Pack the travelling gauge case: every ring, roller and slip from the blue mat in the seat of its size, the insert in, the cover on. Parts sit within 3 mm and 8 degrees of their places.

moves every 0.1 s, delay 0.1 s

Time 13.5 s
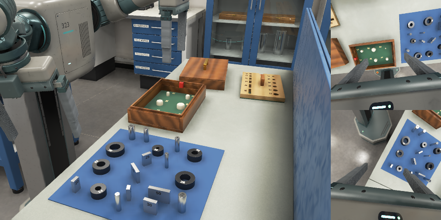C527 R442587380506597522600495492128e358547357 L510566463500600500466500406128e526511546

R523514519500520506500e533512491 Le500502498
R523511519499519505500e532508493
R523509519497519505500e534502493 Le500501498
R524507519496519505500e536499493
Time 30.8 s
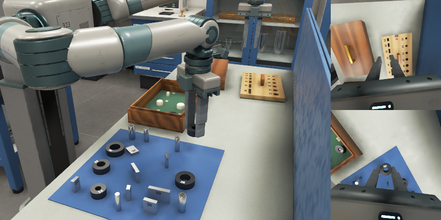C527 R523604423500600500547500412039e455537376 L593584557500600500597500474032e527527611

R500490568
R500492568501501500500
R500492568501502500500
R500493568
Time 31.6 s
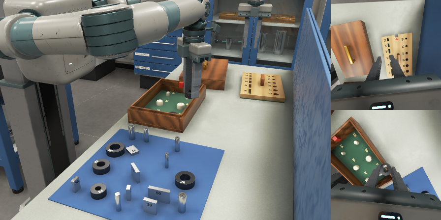C527 R524598474499600499543499410039e478532403 L593584558500600500597500474032e527527611

R499495568501502499500
R499499566
R499507558
R500516547501501500500
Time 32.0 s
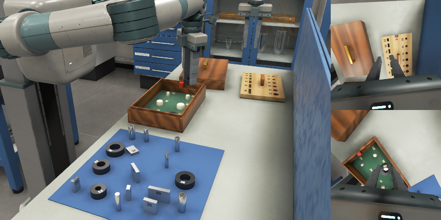C527 R524598495500600499542500409039e487530421 L593584558500600500597500474032e527527611

R499522529
R499522514
R498515504
hold
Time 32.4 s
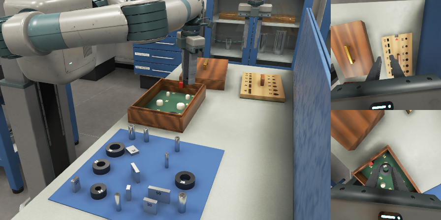C527 R525605505500600500541500409039e490534427 L593585558500600500597500474032e527527611

R498501500
hold
hold
hold
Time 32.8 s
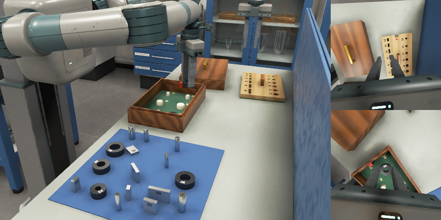C527 R524606505500600500541500409039e490535427 L593584558500600500597500474032e527527611

hold
hold
hold
R498498499
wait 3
R499505499
R500513498
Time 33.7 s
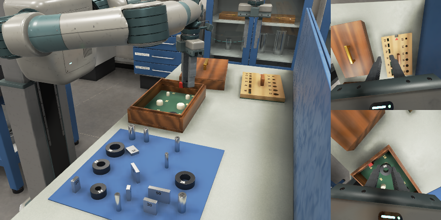C527 R524607505500600500541500409039e490535427 L593584558500600500597500474032e527527611

R500520498
R500522499
R499520500
R498518500
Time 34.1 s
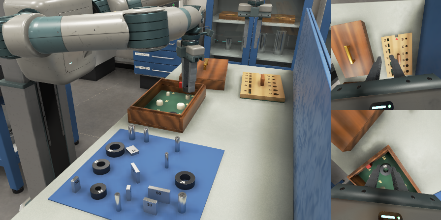C527 R525614504499600500541500409039e491540427 L593584558500600500597500474032e527527611

R498514500
R498511499
R499508499
R499506499
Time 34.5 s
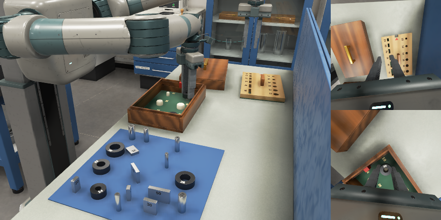C527 R524619504500600500541500409039e491543426 L593584558500600500597500474032e527527611

hold
hold
R499501500500500500510
hold
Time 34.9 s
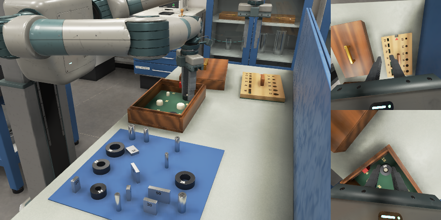C527 R524620504500600500541500409039e491543427 L593584558500600500597500474032e527527611

hold
hold
R498496499
R498487499
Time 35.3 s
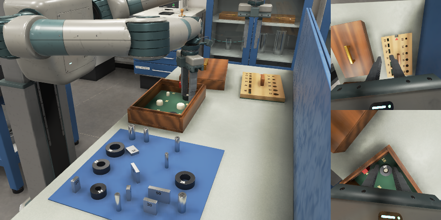C527 R524620504500600500541500409049e491543427 L593584558500600500597500474032e527527611

R498477498
R494466492
R488461484500500500517
R479466469
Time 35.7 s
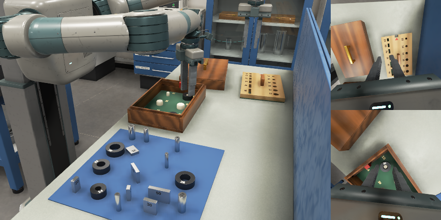C527 R522609501500600500541500409064e490537424 L593584558500600500597500474032e527527611

R470476456
R464487448e473489448
R462494445e469494445
R461499444
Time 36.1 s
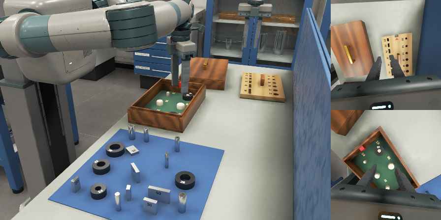C527 R512604486501600500541500409066e481532407 L593584557500600500597500474032e527527611

R461500444
R461501444
R461500444
R461500443
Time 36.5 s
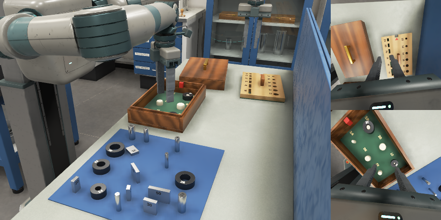C527 R498604464501600500541500409066e467533388 L593584558500600500597500474032e527527611

R461500443
R461501444e444505454
R461501444e441504458
R461501444e437505461
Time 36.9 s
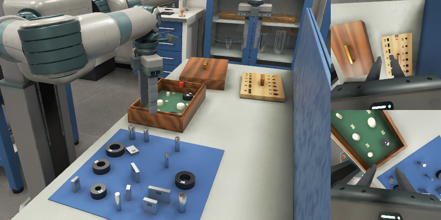C527 R485605444500600501541500409066e448535371 L593584557500600500597500474032e527527611

R462501444
R462503445
R463507447
R468516455
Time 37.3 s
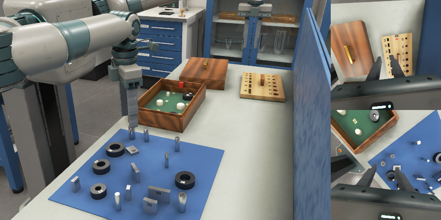C527 R472607425500600501541501409066e423539359 L593584557500600500597500474032e527527611

R475523465
R485526478
R493524490499500500500e488510496
R497516497
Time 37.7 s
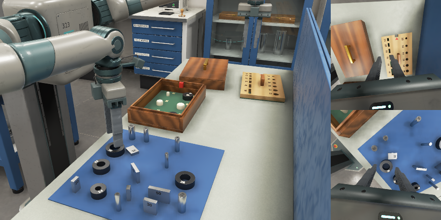C527 R467615418500600501541501409066e411545355 L593584557500600500597500474032e527527611

hold
hold
hold
hold
hold
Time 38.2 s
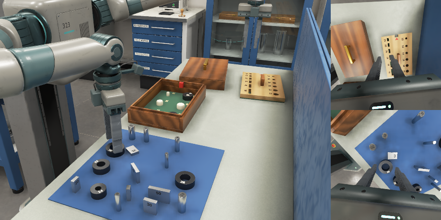C527 R467616418500600500541500409066e410545355 L593584557500600500597500474032e527527611

R500499502
hold
R500500502
hold
hold
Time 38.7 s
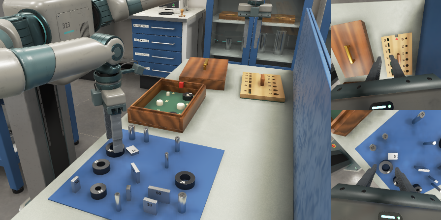C527 R468617418500600500541500409066e411545355 L593584557500600500597500474032e527527611

hold
R499505500
R499512501
R499515501
R500513501
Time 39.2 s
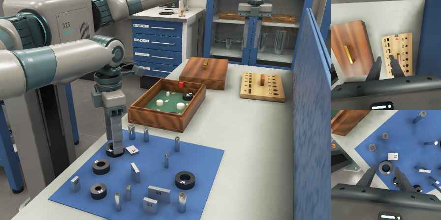C527 R468620418500600500541500409066e411547355 L593584557500600500597500474032e527527611

R499508500
R499504500
hold
R499500500500500500460
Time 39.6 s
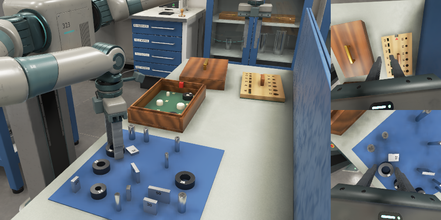C527 R468622418500600500541500409066e412548355 L593584557500600500597500474032e527527611

R499499500500500500460
R499499501500500500460
R499499500500500500490
R499497500500500500490
R499488500500500500490
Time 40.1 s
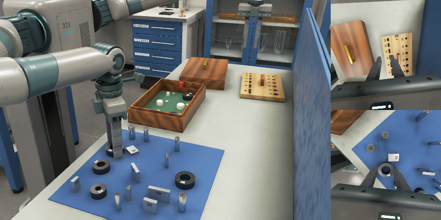C527 R468622418500600500541500409052e411548355 L593584557500600500597500474032e527527611

R500476502
R504462507500501500500
R509455515500502500500
R520458528500504500500e541475513
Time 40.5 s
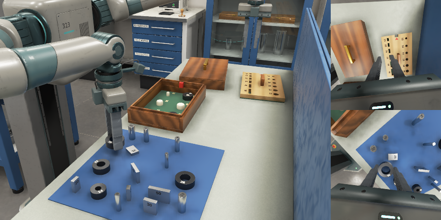C527 R470610421500600500540500408052e414543356 L593584557500600500597500474032e527527611

R530468540500505500500e558474521
R537478550500505500500e569476528
R539485554500506500500
R539488555500506499500
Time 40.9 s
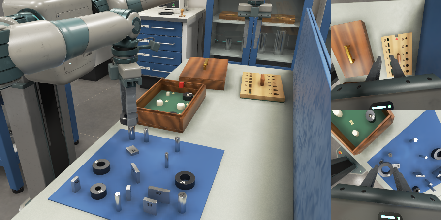C527 R481603436499600500534500406052e435535364 L593585557500600500597500474032e527527611

R539490555500506499500
R539491555500506499500
R540491555501506499500
R540491555501506499500e552490548
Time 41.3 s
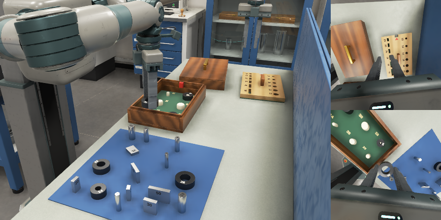C527 R495600455499600499527500404052e457531379 L593584557500600500597500474032e527527611

R540492555501506499500
R539493554500506499500
R538497553500506499500
R534506547500505499500
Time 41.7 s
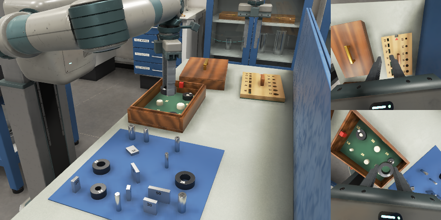C527 R509598474499600500520500402052e474528397 L593584558500600500597500474032e527527611

R528515538500504499500
R518522523501503499500
R509522510
R502515502
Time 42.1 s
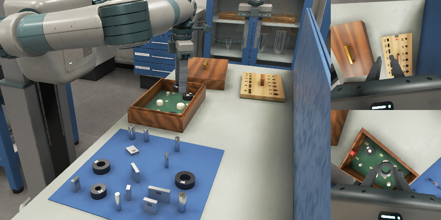C527 R517604485499600500516500401052e481532407 L593585558500600500597500474032e527527611

hold
hold
hold
hold
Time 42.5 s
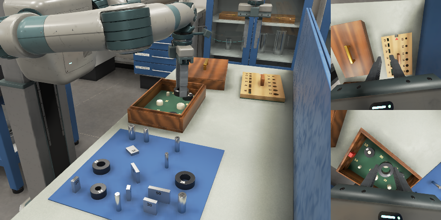C527 R517606485500600500516500401052e482533407 L593584558500600500597500474032e527527611

hold
R498499499
R498499498
hold
hold
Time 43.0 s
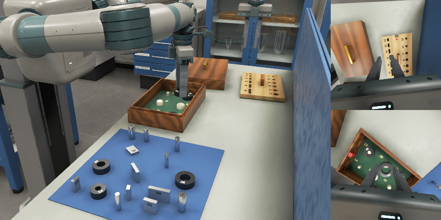C527 R517606484500600500516500401052e481534407 L593584558500600500597500474032e527527611

hold
R499505499
R499512499
R498519499
R498522500
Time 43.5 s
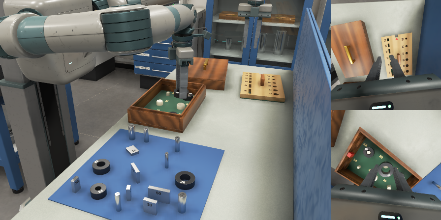C527 R517609484500600500516500401052e482536407 L593584558500600500597500474032e527527611

R498521500
R499518500e503511503
R499514500e502507502
R499511500
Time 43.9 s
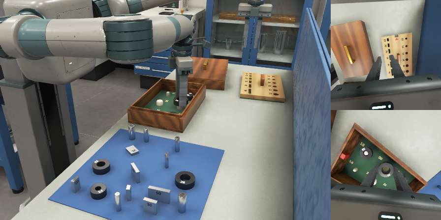C527 R517618484500600500516500401052e482540407 L593584558500600500597500474032e527527611

R499508499
R498506499
hold
hold
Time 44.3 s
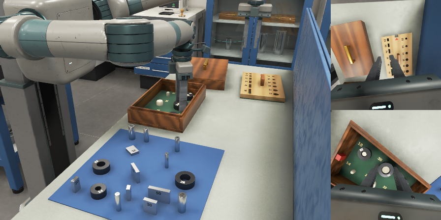C527 R517620484500600500516500401052e483541407 L593584558500600500597500474032e527527611

R499501499500500500510
R499501499500500500508
hold
hold
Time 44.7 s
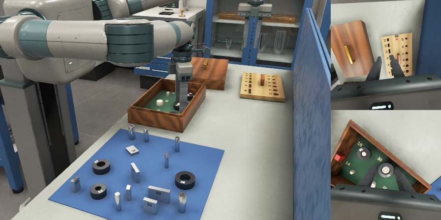C527 R517621484500600500516500401060e483541407 L593584558500600500597500474032e527527611

R498497500
R498488500
R498477499
R495465494
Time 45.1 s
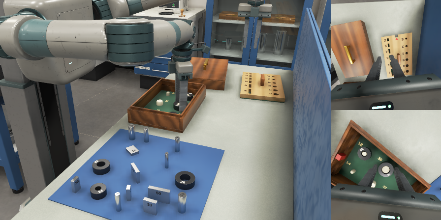C527 R517617484500600500516500401060e482539407 L593584558500600500597500474032e527527611

R491459487500499500497
R481464472500498500500
R472474458
R466486448500497500500
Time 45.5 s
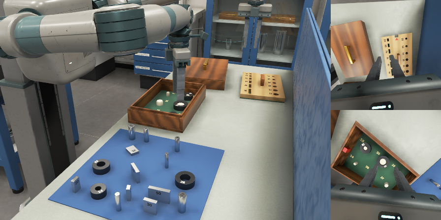C527 R512605476500600500518500402057e476532399 L593584558500600500597500474032e527527611

R463494444500497500500
R462499444500496501500e455501452
R462501444500497501500
R462501445499497501500
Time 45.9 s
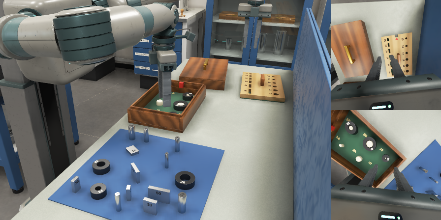C527 R498604454501600500522500402057e460532381 L593584558500600500597500474032e527527611

R462501444499497501500
R463501444499496501500
R463501444500496501500
R463501444500496501500e435508466
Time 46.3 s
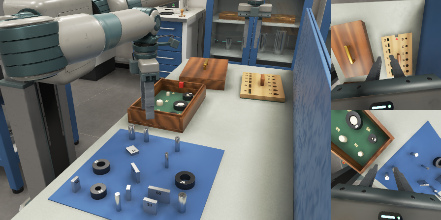C527 R487605437500600500526500403057e440535366 L593584557500600500597500474032e527527611

R462501444500497500500
R462501445499497500500
R463502445499497500500
R464504445499496501500
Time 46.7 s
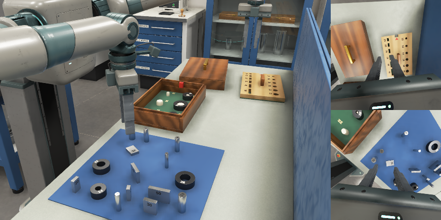C527 R474605418501600500530500405057e415539356 L593584557500600500597500474032e527527611

R465508447
R469516455500497501500
R475522464
R484525478e473511498
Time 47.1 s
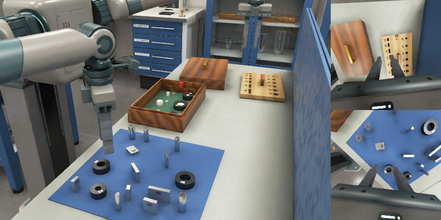C527 R463610401500600501533501406057e393545353 L593584557500600500597500474032e527527611

R492523489499499500500e487506499
R497515497
R499507500
hold
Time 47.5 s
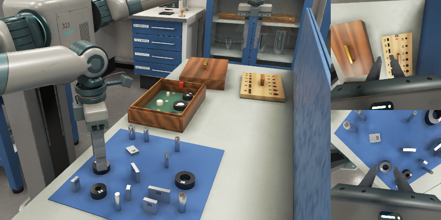C527 R461617398500600500534500406057e390547353 L593584557500600500597500474032e527528611

hold
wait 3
R500499502
hold
hold
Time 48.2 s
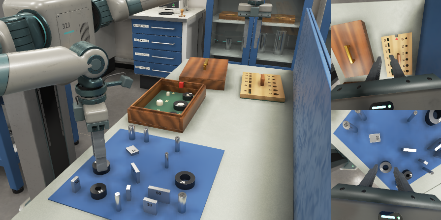C527 R462617399500600500534500406057e390547353 L593584557500600500597500474032e527527611

hold
R499506501
R499512501
R499515501
